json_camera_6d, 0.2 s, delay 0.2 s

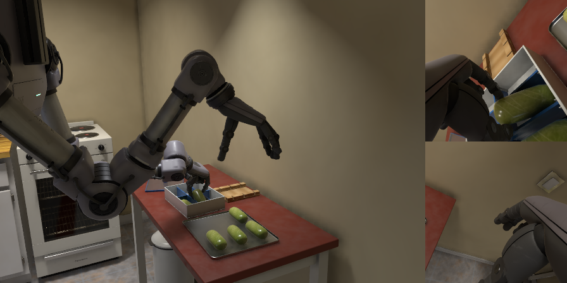R 78 29 804, 3 98 22, 98 -7 18, 96, tips 15 -12 123, 26 105 124, 5 106 125, -16 106 122, -40 102 103. L -58 185 1332, -12 83 55, -81 24 -54, 24, tips 15 -18 125, 23 -70 126, 5 -45 63, -12 -43 56, -28 -40 51. Base. Camera 553, -2 -97 -23
{"right": {"position": [0.078, 0.029, 0.804], "rotation": [-0.191, -0.209, 0.959, 0.981, -0.071, 0.180], "gripper": 0.096, "thumb": [0.015, -0.012, 0.123], "index": [0.026, 0.105, 0.124], "middle": [0.005, 0.106, 0.125], "ring": [-0.016, 0.106, 0.122], "little": [-0.040, 0.102, 0.103]}, "left": {"position": [-0.058, 0.185, 1.332], "rotation": [0.574, 0.509, -0.641, -0.810, 0.236, -0.537], "gripper": 0.024, "thumb": [0.015, -0.018, 0.125], "index": [0.023, -0.070, 0.126], "middle": [0.005, -0.045, 0.063], "ring": [-0.012, -0.043, 0.056], "little": [-0.028, -0.040, 0.051]}, "base": [0.000, 0.000, 0.000]}

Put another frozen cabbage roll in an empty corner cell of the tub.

{"right": {"position": [0.078, 0.029, 0.804], "rotation": [-0.191, -0.209, 0.959, 0.981, -0.071, 0.180], "gripper": 0.096, "thumb": [0.015, -0.012, 0.123], "index": [0.026, 0.105, 0.124], "middle": [0.005, 0.106, 0.125], "ring": [-0.016, 0.106, 0.122], "little": [-0.040, 0.102, 0.103]}, "left": {"position": [-0.024, 0.162, 1.301], "rotation": [0.577, 0.360, -0.733, -0.815, 0.203, -0.542], "gripper": 0.039, "thumb": [0.015, -0.010, 0.124], "index": [0.024, -0.083, 0.126], "middle": [0.005, -0.045, 0.070], "ring": [-0.012, -0.042, 0.061], "little": [-0.028, -0.040, 0.055]}, "base": [0.000, 0.000, 0.000]}
